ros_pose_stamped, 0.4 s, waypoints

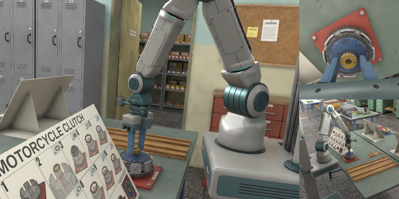R 405 34 98, 1 -1 -100, -48 -88 0, 43. Base. Camera 271 859 415, 12 -98 -17, -99 -13 8
pose: {position: {x: 0.4054, y: 0.0341, z: 0.0976}, orientation: {x: 0.969, y: -0.248, z: 0.005, w: 0.003}}
gripper: {position: 0.0433}
base: {forward: 0.0000, left: 0.0000, turn_left: 0.000}

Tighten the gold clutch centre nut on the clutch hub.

pose: {position: {x: 0.4051, y: 0.0348, z: 0.0980}, orientation: {x: 0.985, y: 0.171, z: 0.003, w: 0.004}}
